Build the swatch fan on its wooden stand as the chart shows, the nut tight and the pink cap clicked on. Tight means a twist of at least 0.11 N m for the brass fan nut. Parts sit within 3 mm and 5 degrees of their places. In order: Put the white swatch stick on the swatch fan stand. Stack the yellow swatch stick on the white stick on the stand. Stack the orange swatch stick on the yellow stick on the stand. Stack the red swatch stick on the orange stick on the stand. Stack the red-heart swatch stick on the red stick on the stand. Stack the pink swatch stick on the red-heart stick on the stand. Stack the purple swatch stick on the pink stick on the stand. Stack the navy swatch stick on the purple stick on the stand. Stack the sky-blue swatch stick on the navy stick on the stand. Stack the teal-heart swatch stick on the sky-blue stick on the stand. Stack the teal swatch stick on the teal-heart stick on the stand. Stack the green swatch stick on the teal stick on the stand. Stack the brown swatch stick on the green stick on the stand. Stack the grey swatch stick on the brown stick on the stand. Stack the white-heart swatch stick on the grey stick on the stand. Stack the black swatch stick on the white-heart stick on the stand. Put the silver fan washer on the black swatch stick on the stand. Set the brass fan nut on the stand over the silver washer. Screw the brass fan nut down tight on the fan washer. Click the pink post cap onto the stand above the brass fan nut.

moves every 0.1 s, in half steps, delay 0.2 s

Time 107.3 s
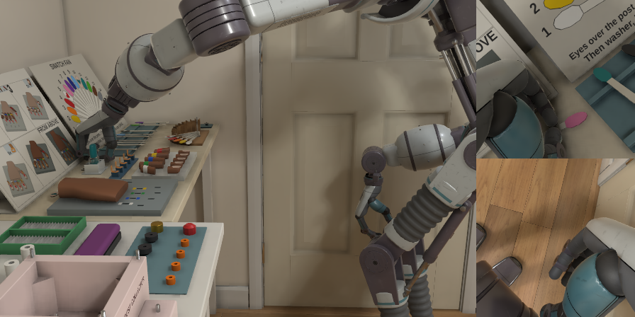C516 R619687668558577475428563529037t521529653i530587655m506587654e709584652 L396604610497600501597503476000t524454633i527430635m509446592e487505517

Lt501497498i501502499m500500496
Li500502500m500500496
Lm500500496
hold
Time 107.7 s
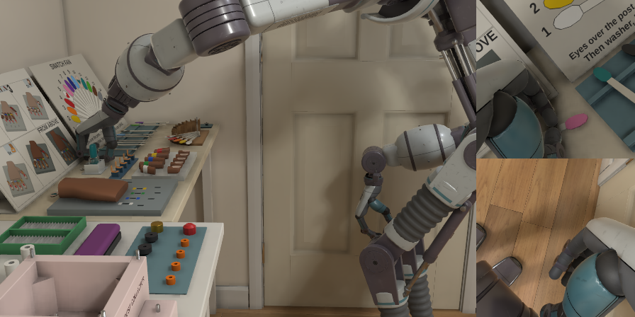C516 R619687667558577475428563529037t521529653i530587655m506587654e709584652 L396604609498600501597503476000t524454633i527430635m509446590e487505517

L500498500
L500490500
L500478500500498500500
L499462504500490500500
